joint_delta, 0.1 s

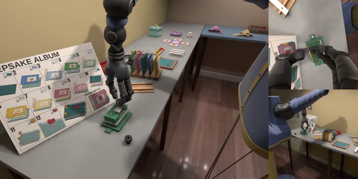R joints 112 13 -119 117 -60 9 34, 610 46 95, 0 -1 -100, -92 38 0, 27, tips 0 -25 176, 15 24 178, -15 24 178. Torso joints 661. Base. Camera 303 552 509, 36 -77 -54, -90 -43 1

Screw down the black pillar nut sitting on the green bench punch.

R514492483501521504255501t500500500i500500500m500499500 B500500500
